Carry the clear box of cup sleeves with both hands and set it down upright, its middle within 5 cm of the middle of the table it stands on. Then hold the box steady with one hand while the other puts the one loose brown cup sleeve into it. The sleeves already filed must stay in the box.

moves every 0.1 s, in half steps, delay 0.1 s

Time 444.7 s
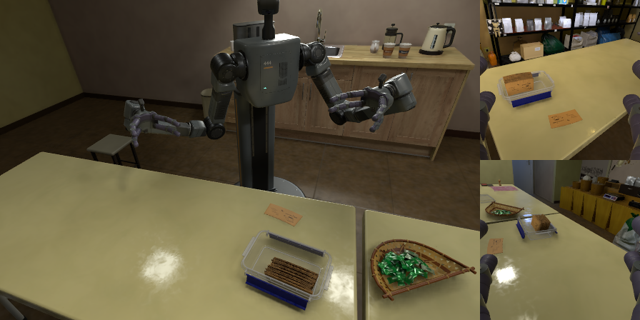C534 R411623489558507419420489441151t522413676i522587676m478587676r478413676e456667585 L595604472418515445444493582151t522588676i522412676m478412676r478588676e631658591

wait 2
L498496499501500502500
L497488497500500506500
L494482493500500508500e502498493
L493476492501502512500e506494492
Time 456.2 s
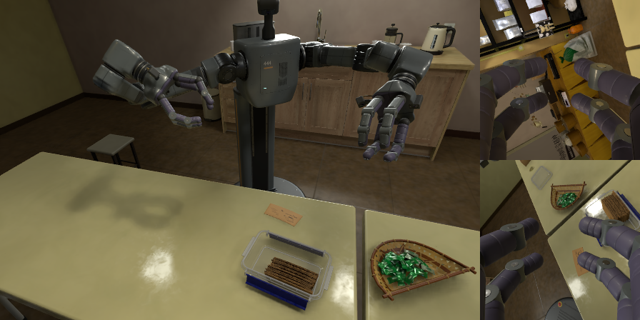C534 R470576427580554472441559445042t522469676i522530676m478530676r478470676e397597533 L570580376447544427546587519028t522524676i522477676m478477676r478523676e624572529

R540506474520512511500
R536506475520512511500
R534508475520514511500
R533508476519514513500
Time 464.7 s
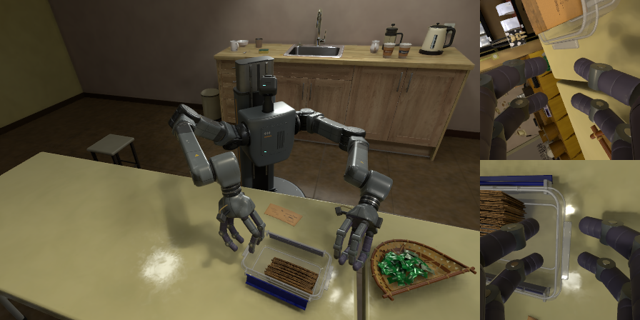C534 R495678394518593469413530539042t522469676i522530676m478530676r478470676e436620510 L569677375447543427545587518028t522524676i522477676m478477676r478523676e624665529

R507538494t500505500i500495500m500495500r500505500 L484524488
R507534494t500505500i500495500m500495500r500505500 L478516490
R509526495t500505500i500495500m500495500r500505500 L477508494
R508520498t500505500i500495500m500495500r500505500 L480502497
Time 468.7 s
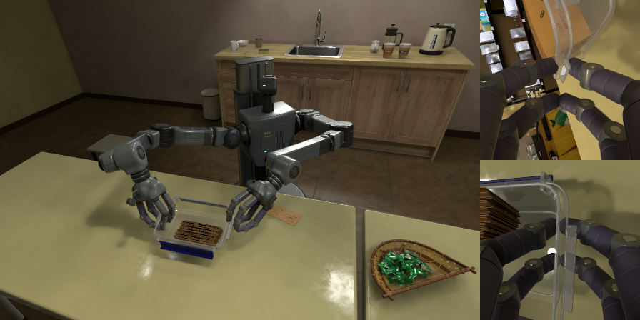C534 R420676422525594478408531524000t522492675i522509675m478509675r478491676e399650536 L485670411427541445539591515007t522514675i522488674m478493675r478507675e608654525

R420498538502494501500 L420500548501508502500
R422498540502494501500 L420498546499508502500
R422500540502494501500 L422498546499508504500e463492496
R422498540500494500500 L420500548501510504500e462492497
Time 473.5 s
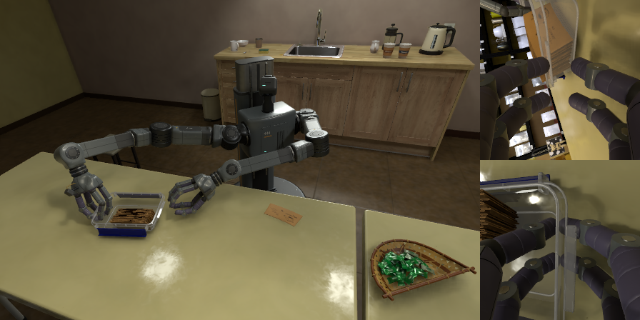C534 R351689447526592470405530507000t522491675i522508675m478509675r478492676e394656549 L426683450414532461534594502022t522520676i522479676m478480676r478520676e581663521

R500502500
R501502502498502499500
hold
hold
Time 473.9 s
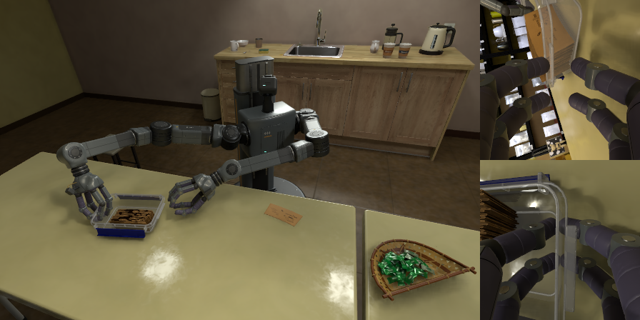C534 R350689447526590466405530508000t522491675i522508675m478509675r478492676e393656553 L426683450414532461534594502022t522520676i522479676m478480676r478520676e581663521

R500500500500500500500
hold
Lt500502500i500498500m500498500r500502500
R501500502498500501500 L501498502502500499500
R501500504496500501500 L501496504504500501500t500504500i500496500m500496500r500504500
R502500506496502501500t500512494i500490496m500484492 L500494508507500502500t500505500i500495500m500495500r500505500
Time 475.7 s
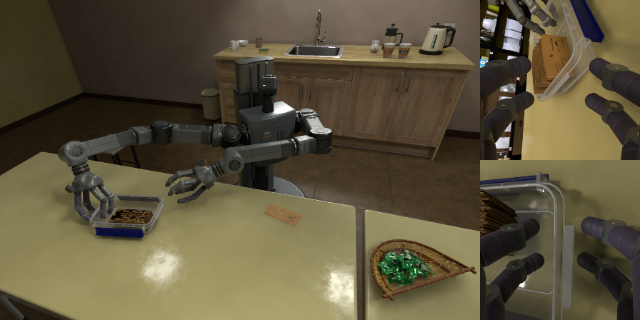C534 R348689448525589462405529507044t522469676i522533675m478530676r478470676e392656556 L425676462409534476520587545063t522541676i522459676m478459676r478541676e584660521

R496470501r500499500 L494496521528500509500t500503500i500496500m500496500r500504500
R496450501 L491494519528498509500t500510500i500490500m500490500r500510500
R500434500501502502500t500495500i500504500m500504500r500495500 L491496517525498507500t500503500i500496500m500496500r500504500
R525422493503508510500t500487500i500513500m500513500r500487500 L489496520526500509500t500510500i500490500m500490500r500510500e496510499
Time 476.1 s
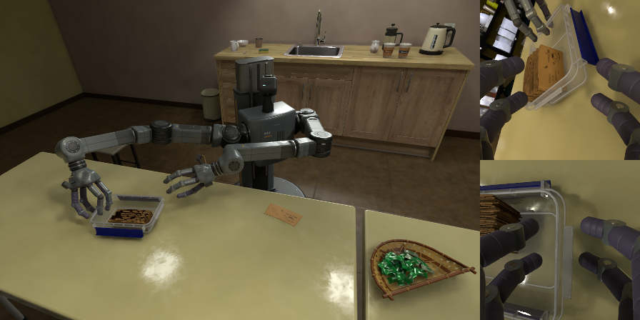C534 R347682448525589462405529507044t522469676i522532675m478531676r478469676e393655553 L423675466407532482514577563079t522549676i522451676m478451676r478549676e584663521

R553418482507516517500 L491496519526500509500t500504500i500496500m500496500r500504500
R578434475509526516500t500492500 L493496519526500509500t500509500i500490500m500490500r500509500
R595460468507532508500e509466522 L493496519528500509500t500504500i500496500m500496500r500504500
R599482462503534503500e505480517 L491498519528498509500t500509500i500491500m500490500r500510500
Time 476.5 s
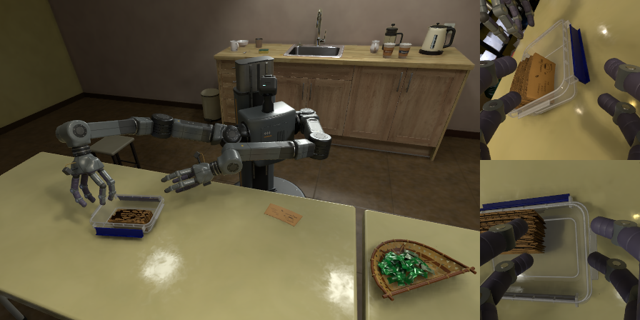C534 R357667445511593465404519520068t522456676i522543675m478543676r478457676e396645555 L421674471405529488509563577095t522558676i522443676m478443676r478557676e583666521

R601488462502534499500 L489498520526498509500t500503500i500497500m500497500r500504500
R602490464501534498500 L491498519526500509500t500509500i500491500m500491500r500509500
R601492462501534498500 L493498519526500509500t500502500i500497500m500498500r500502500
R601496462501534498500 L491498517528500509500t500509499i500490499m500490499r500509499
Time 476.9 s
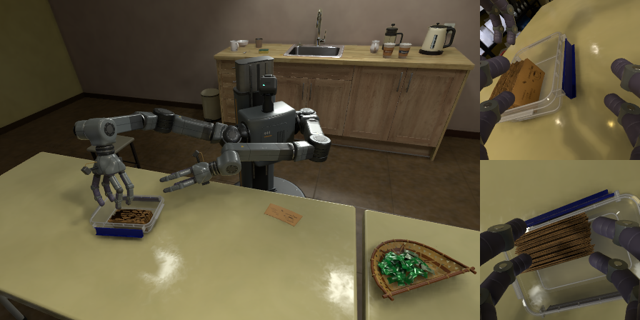C534 R379663436501594465412517545069t522456676i522544675m478544676r478456676e398639556 L419673475403524493505547588111t522565676i522435676m478435677r478565677e582669520

R602496464499536498500 L489496520528500509500t500502499i500497499m500497499r500502499
R604496470501536496500 L491496519526498509500t500510500i500490500m500490500r500510500
R605496475500534494500 L492498521526498509500t500501500i500499500m500499500r500502500
R607500481500534492500 L491498519526500509500t500508500i500491500m500491500r500509500e498508499
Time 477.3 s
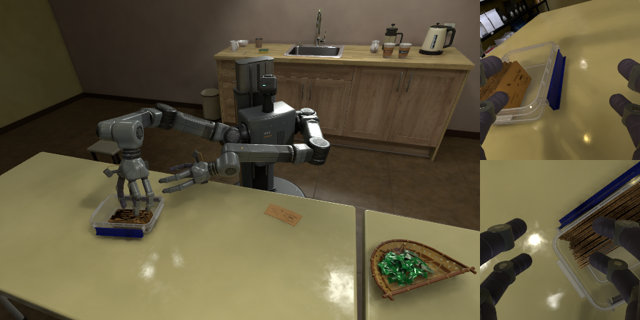C534 R401663428493594468428517567069t522456676i522544675m478544676r478456676e402632551 L416672479402519496502528596126t522573676i522427676m478427676r478572676e582673520

R607502487499536490500 L491498517523500508500t500501500i500498500m500498500r500502500
R605504496500536487500 L494496514519500507500t500508500i500490500m500490500r500510500
R606506504500534485500 L495498512516500506500t500502500i500499500m500499500r500502500
R603508511500534485500 L495498510514500504500t500506501i500493500m500493500r500508500
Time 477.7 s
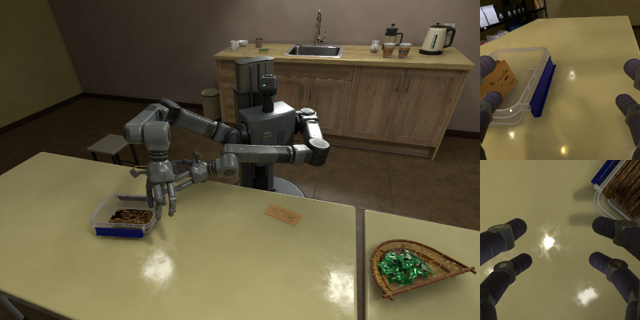C534 R424663425490595471450521584069t522455676i522544675m478544676r478456676e408624546 L414672483401514499500510599140t523579676i522420676m478420676r478580676e581674520

R603510516499534484500 L495498510509500504500t500506500i500495500
R603510518499532484500 L498498509507500504500
R602510520499532484500 L500500506507500502500
R602510520499534484500e527472498
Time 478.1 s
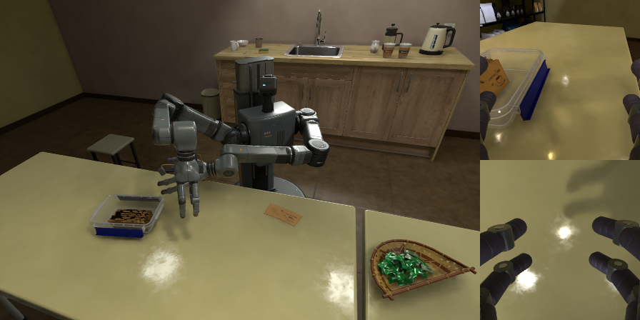C534 R448666428493596473476525594069t522455676i522544675m478544676r478456676e414618544 L413671485401511500500501600151t523587676i522412676m478413676r478588676e581675520

R602512522499534484500e520484490
R602514522501532483500e515494479
R602518522504530484500e514500471
R600520523505530488500e521496465
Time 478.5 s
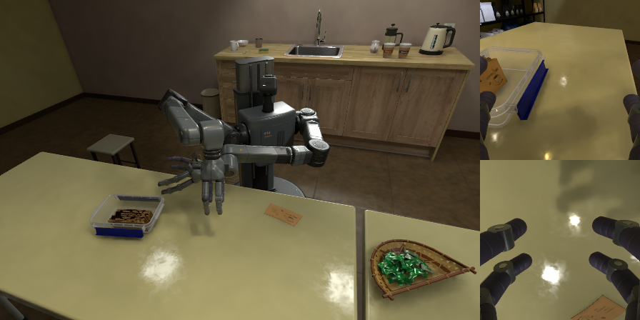C534 R471669433497597474504526596069t522455676i522544675m478544676r478456676e419614541 L413671485401511500500500600151t523588676i522412676m478413676r478588676e581675520

R601522525507530490500e526494459
R602524526510530491500e532494453
R598528528513528494500e532504445
R596532528515526495500e534512438
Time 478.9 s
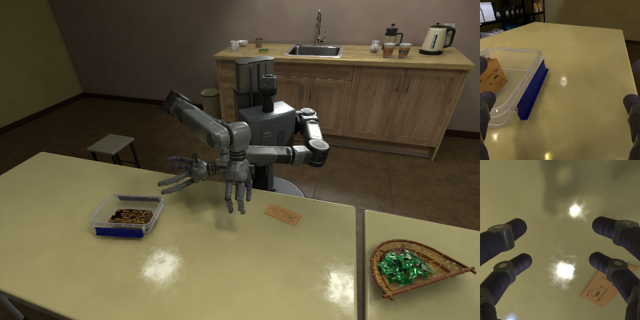C534 R493674439499598480528520594069t522455676i522544675m478544676r478456676e425612533 L413671485401511500500500600151t523588676i522412676m478413676r478588676e581675520

R596532528515526495500e538512437
R594532529517524495500e540518436
R589530528515522495500e535526435
R576528524513520496500e532524445
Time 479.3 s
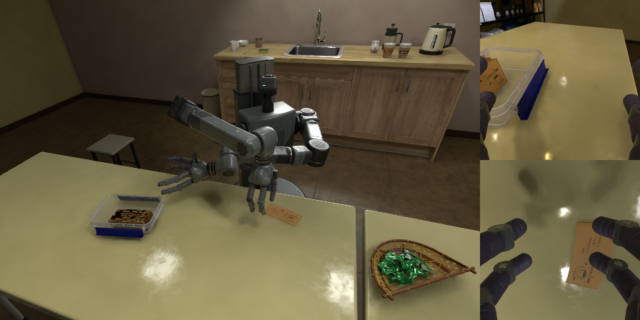C534 R515681445498600492547508588070t522455676i522544675m478544676r478456676e434614519 L413671485401511500500500600151t523588676i522412676m478413676r478588676e581675520

R557522517512516497500e526518459
R532512509e515512479
R509502504501502498500
hold
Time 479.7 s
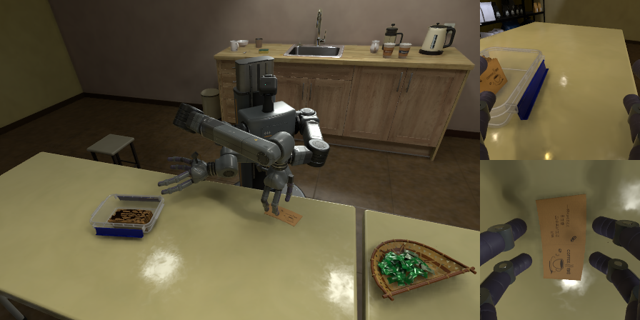C534 R527686449499600500556501583070t522455676i522544675m478544676r478456676e440618509 L413671485401511500500500600151t523588676i522412676m478413676r478588676e581675520

hold
R500518500 L496502499
R498536501 L493506498501500502500
R496538501 L491508498
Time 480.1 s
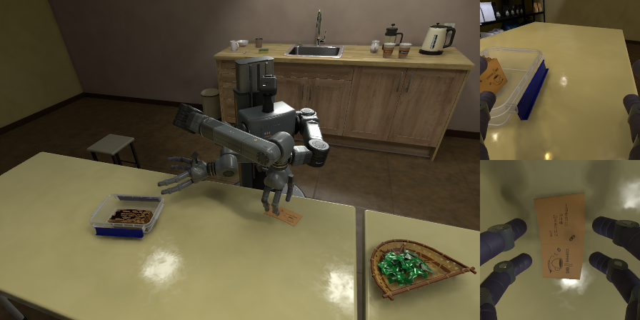C534 R528687450500600500557500582070t522455676i522544675m478544676r478456676e440618509 L413671485401511500500500600151t523588676i522412676m478413676r478588676e581676521

R499530502 L493506498
R501524502 L494504500501500502500
R500520500t500504500i500496500m500496500r500504500 L496506499
R500512500t500512500i500488500m500488500r500512500 L495508497
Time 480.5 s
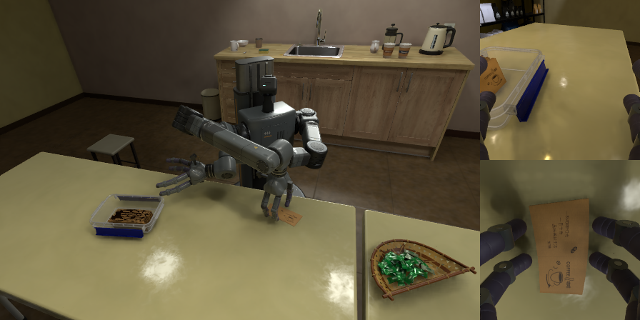C534 R527694450500600500557500582070t522455676i522544675m478544676r478456676e439620508 L411673485400509500500499600151t523588676i522412676m478413676r478588676e579678521

Rt500512500 L496508499
R500498500t500512500i500489500m500488500r500512500 L498508501
R500488500t500502500i500498500m500497500r500503500 L499508498
R498474501t500504498i500493498m500492498r500508498 L500506500
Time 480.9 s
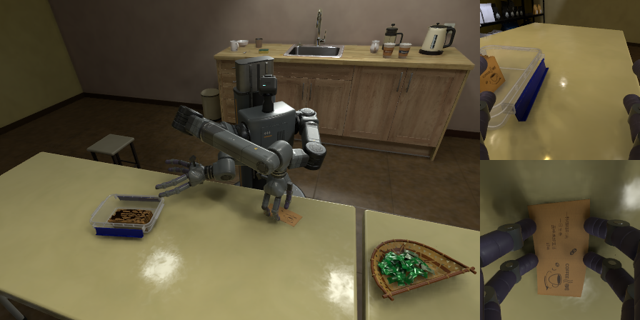C534 R527694450500600500557500582047t522468676i522534676m478535676r478465676e439620508 L410675485400509500500499600151t523588676i522412676m478413676r478588676e578680521

R498460501t500504498i500492498m500492498r500508498e499496504 L501504502
R496446499e499494504
R493444496 L500502500
R495462497 L500502500
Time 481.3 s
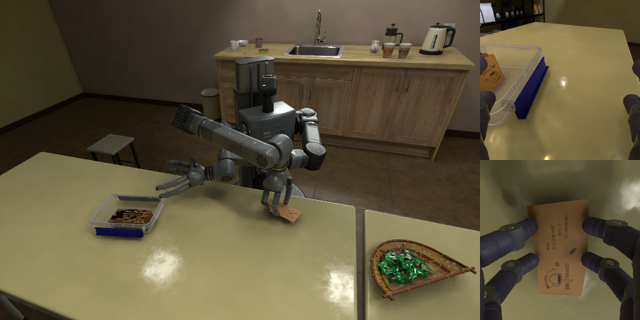C534 R526686450500600500557500582046t522468675i522534676m478534676r478465676e439619510 L410676485400509500500499600151t523588676i522412676m478413676r478588676e578680521

hold
R500500500
hold
R494496500
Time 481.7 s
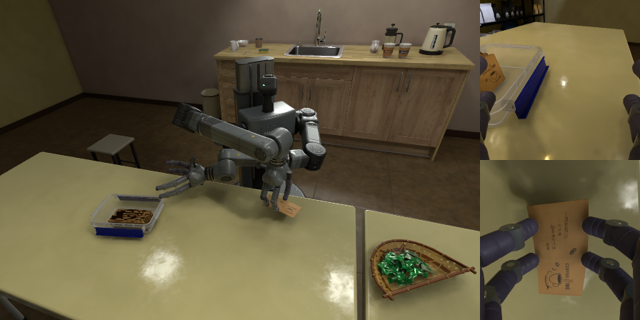C534 R526682449500600500557500582046t522468675i522534676m478534676r478465676e439618510 L410676484400509500500500600151t523588676i522412676m478413676r478588676e578681521

R466480491492498500500
R436462481484494503500 L500502500m500500499
R419448478480492502500
R414444475478492504500e440520538 Lm500499499
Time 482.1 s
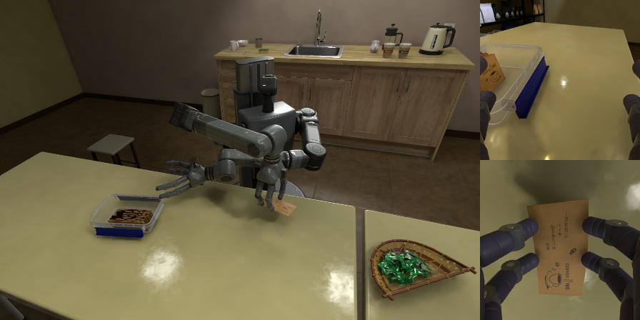C534 R518677447499600494555505583046t522468675i522534676m478534676r478465676e434618514 L410676484400509500500500600151t523588676i522412676m478413676r478588676e578681521

R408448477481492506500 L500502500
R406454478483490507500
R402458479486490508500 L500502500500500500500
R398464480490492509500 Lm500500501
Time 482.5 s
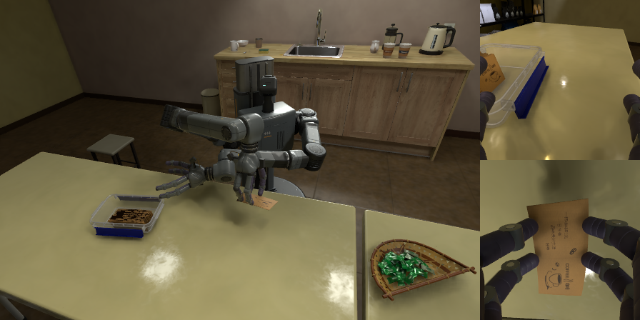C534 R498666441498598479549519585046t522468675i522534676m478534676r478465676e421623522 L410676485400509500500500600151t523588676i522412676m478412675r478588676e578681521

R397470482493494512500e462532520
R395476485496494514500
R394480487500494515500
R392482488501494516500 L500500500
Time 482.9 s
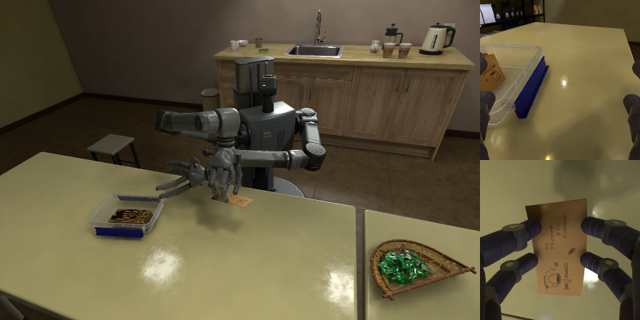C534 R476659437493596473542527587041t522472674i522532675m478533676r478463676e411631527 L410676484400509500500500600151t523588676i522412676m478412676r478588676e578681521

R394484487503494516500
R393486490503494516500e486504523
R393486490503494516500e492482538
R393484490503494516500e498468544
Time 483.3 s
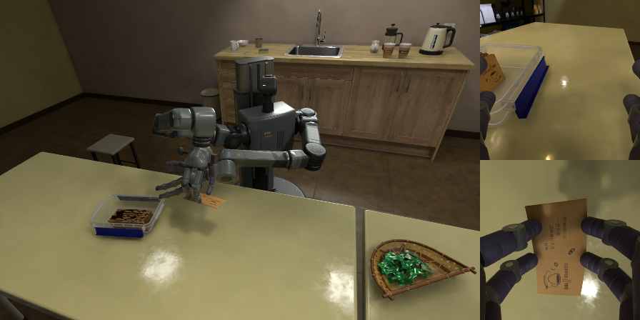C534 R452656435484595474534530589041t522472674i522532675m478533676r478463676e407635532 L410676484400509500500500600151t523588676i522412676m478413676r478588676e578681521

R391486492505494517500e504466541
R390488495505496517500e504472534
R392488501507496517500 Lm500499499
R392490509510494520500e502482527
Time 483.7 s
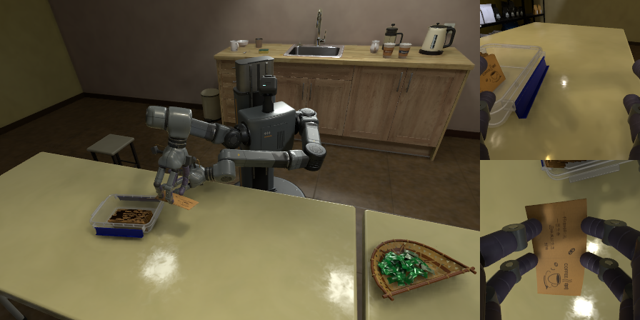C534 R428653433475594476527530591041t522472674i522532675m478533676r478463676e406630540 L410676484400509500500500600151t523588676i522412676m478413676r478588676e578681521

R395494520513494521500e505474532
R399494532515496523500e508474533
R405500547520498525500e516464539
R413506559524500526500e516464541
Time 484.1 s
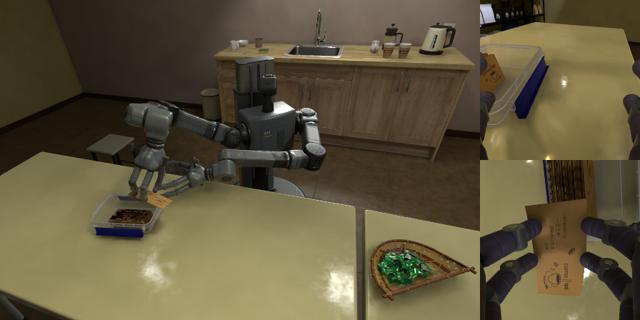C534 R404652438463591483518525595041t522472674i522532675m478533676r478463676e407626547 L410676485400509500500500600151t523588676i522412676m478412676r478588676e578681521

R425508570527500528500
R434510574527500528500
R442510565526500524500
R455508553520500519500
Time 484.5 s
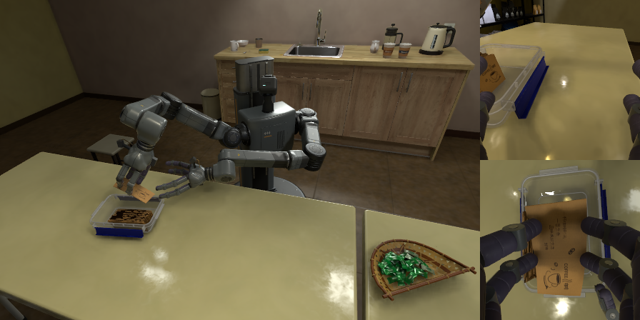C534 R386654453446584499514510599041t522472674i522532675m478533676r478463676e409621556 L410676485400509500500500600151t523588676i522412676m478412676r478588676e578681521

R475504530512500511500
R493500510 Lm500500501
hold
hold
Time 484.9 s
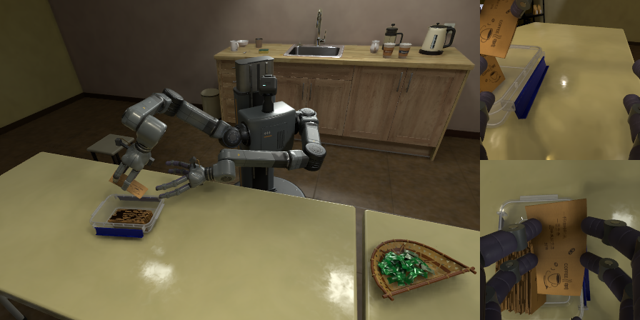C534 R380655460439579507513502599040t522472674i522532675m478533676r478463676e410619560 L410676485400509500500500600151t523588676i522412676m478412676r478588676e578681521

R503526497503500510500 Lm500501500
R505552496504500520500
R507564496504500522500
R507558496502500520500
